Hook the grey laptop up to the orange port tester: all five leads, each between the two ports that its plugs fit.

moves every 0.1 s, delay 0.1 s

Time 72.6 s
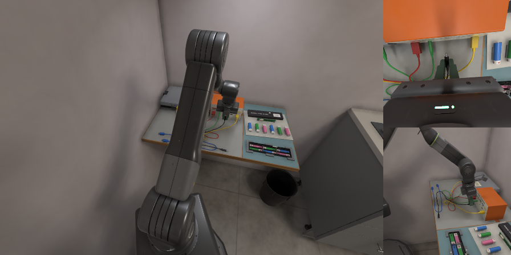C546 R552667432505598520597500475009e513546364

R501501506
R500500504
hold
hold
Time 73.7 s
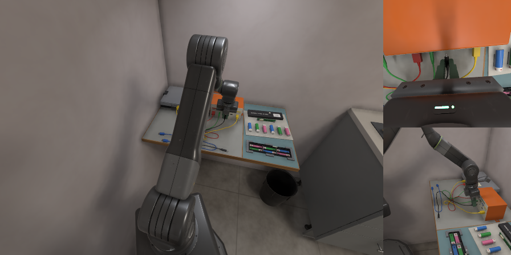C546 R553668435505598520597500475009e513547365

R501498505
R501499506
R501499507
R502499509
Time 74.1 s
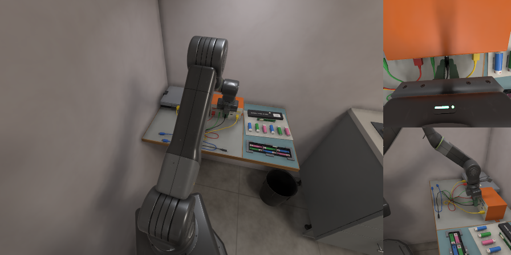C546 R554668437505598520597500476009e513549367

R502499511
R503499512
R503499512
hold
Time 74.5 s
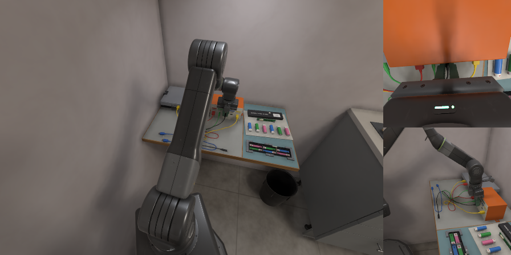C546 R554668440504598518597500476009e514551369

R502499508
R501499504
R500499500
R499499498
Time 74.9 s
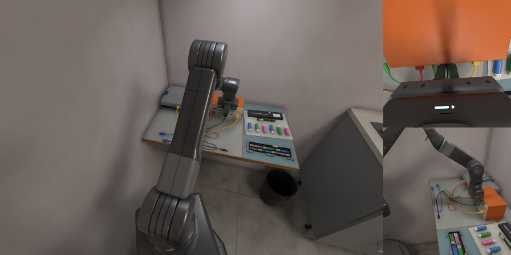C546 R554668440504598518597500476009e514551369

R499499497
R499499497
hold
hold
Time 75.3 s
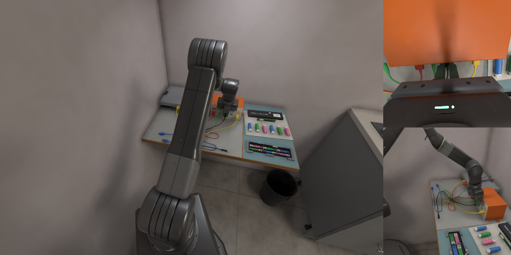C546 R554668439505598520597500476009e514550367

R499498497500500500510
hold
hold
hold
R499496498
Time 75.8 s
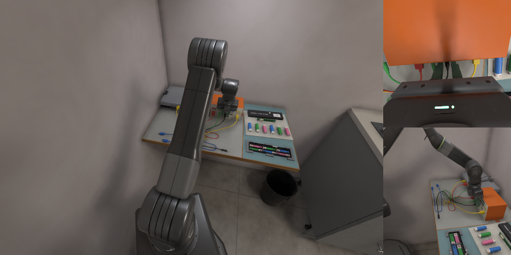C546 R554668439505598521597500476019e514550367

R499491497
R498485492500503500500
R498480485500509500500
R497481477500517500500
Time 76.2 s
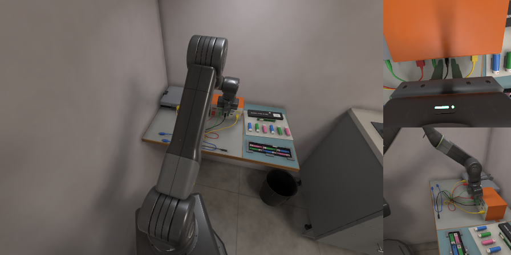C546 R554664437505598520597500474019e513547365

R496488468500525500500
R495494463500531500503
R495497460500534500500
R495498459499535500500
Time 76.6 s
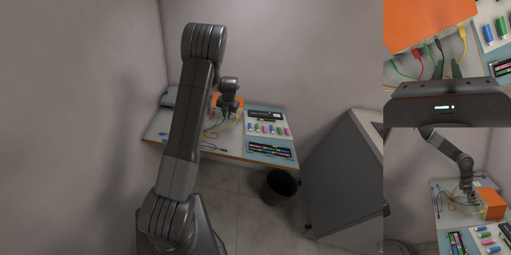C546 R552659425512598517581500441019e509538357

R495498459499536500500
R496498459500536500504
R495498458500535500500
R494498458500535500500
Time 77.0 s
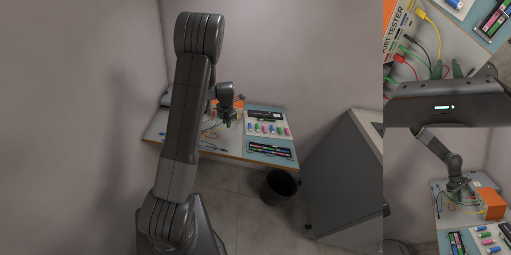C546 R550658407519598508539500408023e506531351

R494498459500536500500
R495500462500532500500
R495505467500526500500
R496511475500518500500
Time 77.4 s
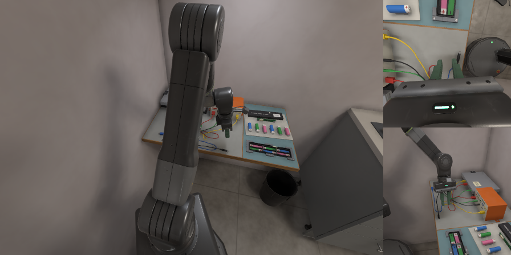C546 R548658390521598498488500401023e505527345

R497517483500509500500
R498517490500503500500
R499513495
R499508497
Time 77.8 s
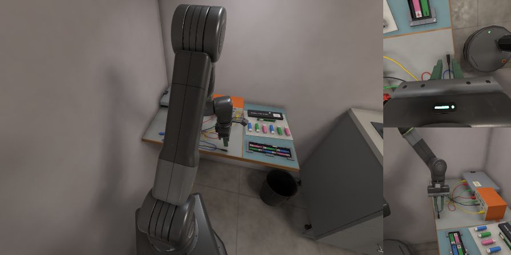C546 R547664382520598494471500404023e506528347

R499503498
hold
hold
hold
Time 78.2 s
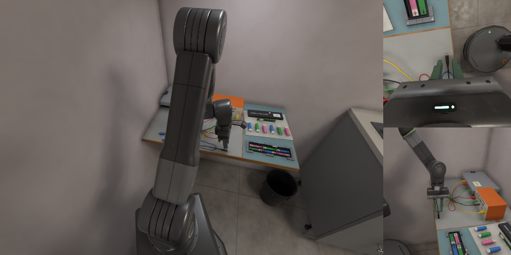C546 R547667381520598494471500404023e507530348

R499503500
R498508500
R497514500
R497517500500500500500
R497518499
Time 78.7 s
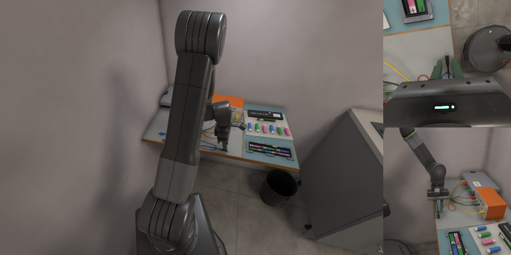C546 R546671381520598494471500404023e508532351

R498515499
R499510499
R499506499
hold
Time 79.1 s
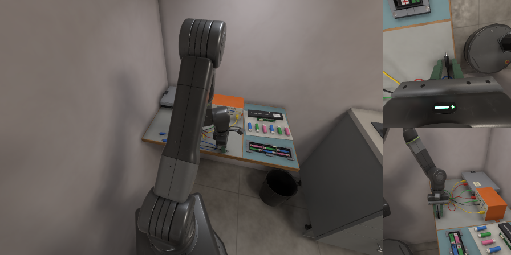C546 R545678381520598494471500404023e509537357

hold
hold
R500499499500500500477
hold
hold
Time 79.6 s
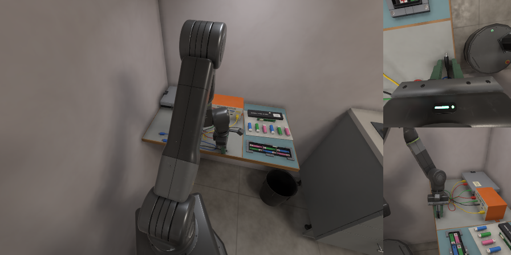C546 R546678381520598494471500404023e509537357

hold
hold
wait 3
R499493499
R499485499
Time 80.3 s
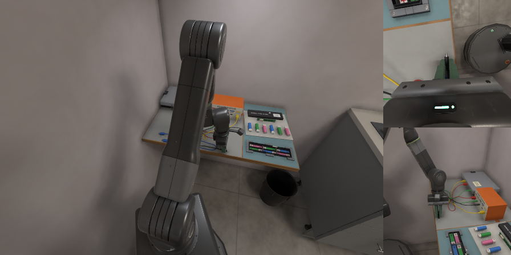C546 R545678381520598494471500404009e509537357

R496475501500498500500
R492467505500495500500
R482462513500489500500
R472461522501482499500
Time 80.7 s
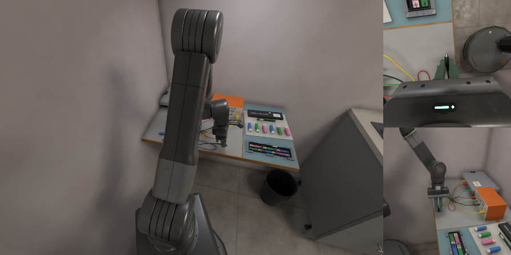C546 R543666383520598495477500403009e505530350

R464461528501477499500
R461463531501474500500
R458469534502473500500
R455476536502473500500
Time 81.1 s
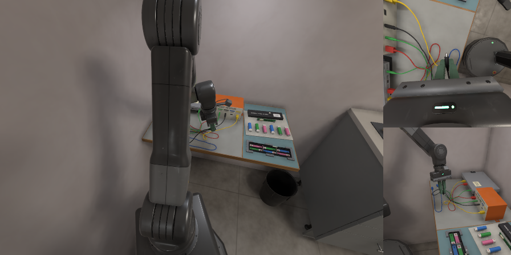C546 R527649397521598504513502401009e494522340

R453486538501473501500
R451494540501473501500
R450499541501473501500
R450502540502473501500
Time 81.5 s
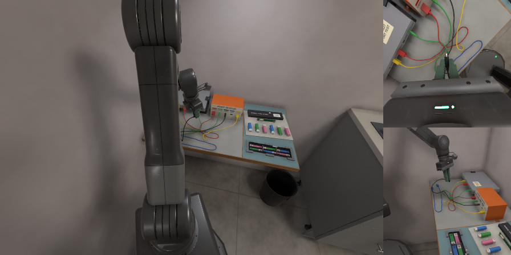C546 R506644415517598514552503415009e485522341

R451508539502473501500
R452515539502473501500
R454522538502473501500
R457527536502473501500
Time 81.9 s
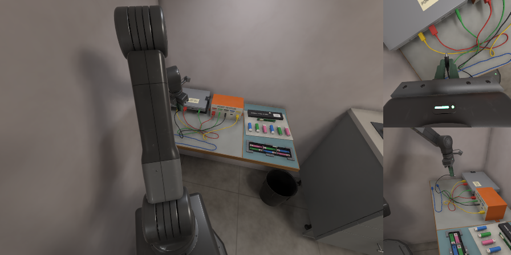C546 R485649433509597521583505444009e476529350

R463529534501477501500
R470528531501482501500
R482525526501489501500
R493522522501495501500
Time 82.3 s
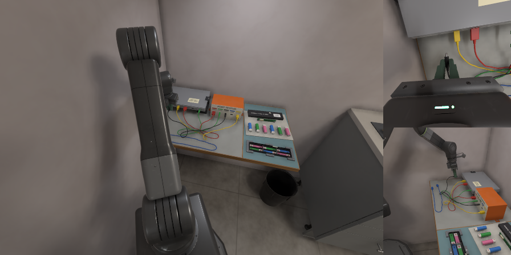C546 R469662447501597524596506473009e469542363

R500515518
R502509514
R502504509
R502501505
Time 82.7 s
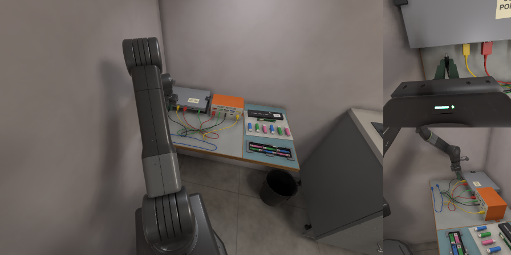C546 R469668455499597524597507476009e468550370

hold
R501499500
hold
hold
hold
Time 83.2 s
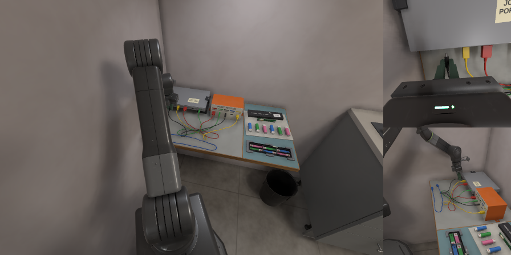C546 R469668456499597525597507475009e468551371

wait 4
R501499500
R501499502
R501499503
R501500504
R502499506
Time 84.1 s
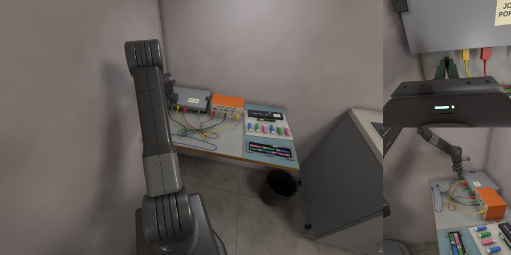C546 R470668457499597525597507475009e469552371

R503499508
R503499510
R503499513
R504499513
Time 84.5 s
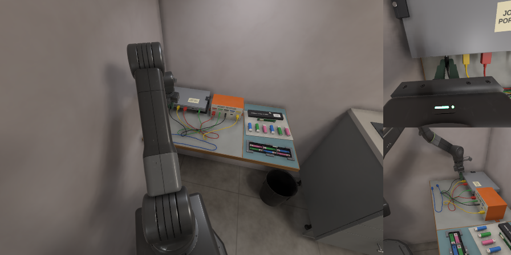C546 R470668461499597523597507475009e469554374

R504500513
hold
R502500508
R501500505
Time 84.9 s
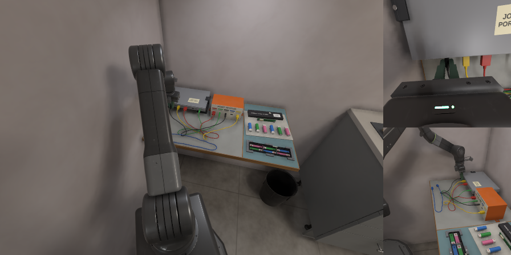C546 R471668462499598522597507475009e470556375

R501499501
R500499499
R500499497
hold
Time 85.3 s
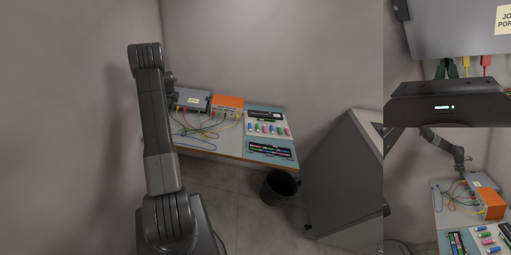C546 R470668461499597524597507475009e469555373

hold
R501499497500500500510
hold
hold
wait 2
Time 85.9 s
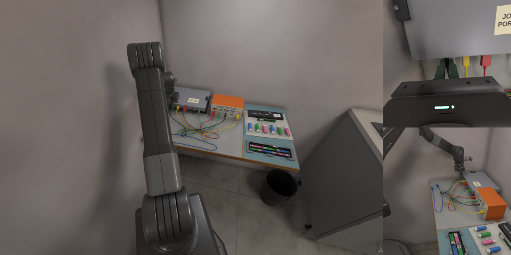C546 R470668460499597525597507476018e469554373

hold
hold
R499494498
R499488496
